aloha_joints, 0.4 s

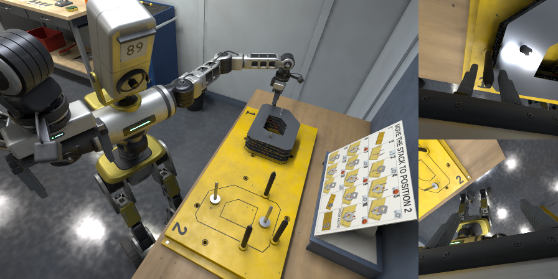R joints -12 146 50 82 146 -113 37, 332 -229 466, 0 0 -100, 0 -100 0, 110. L joints 86 107 -80 68 -91 96 -18, 193 708 127, -1 0 -100, 35 -94 0, 38. Torso joints 425. Base. Camera 675 -241 814, -50 50 -70, 68 73 4
[1.506, 1.861, -1.404, 1.184, -1.595, 1.681, -0.315, 0.34, -0.215, 2.555, 0.869, 1.423, 2.551, -1.972, 0.639, 1.00, 0.425, 0.000, 0.000, 0.000]

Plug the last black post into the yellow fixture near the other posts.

[1.500, 1.869, -1.432, 1.194, -1.581, 1.646, -0.311, 0.34, -0.215, 2.554, 0.868, 1.424, 2.551, -1.972, 0.639, 1.00, 0.425, 0.000, 0.000, 0.000]
